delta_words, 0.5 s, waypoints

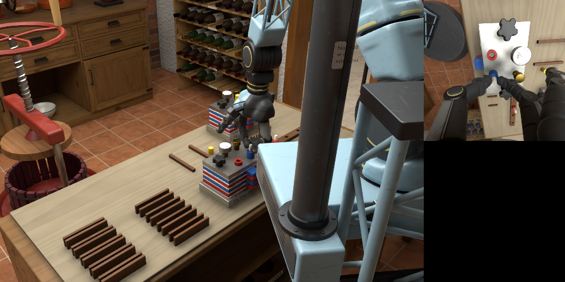R 109 638 1060, -6 100 6, -60 -8 80, 9, tips 0 -18 176, 30 110 168, 0 15 179, -30 110 168. Base. Camera 810, 0 51 86, 100 1 0

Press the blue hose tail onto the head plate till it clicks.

R up 14 away 1 tipright 1 open 5t500497500i500496502m500503500r500495503 B500500500
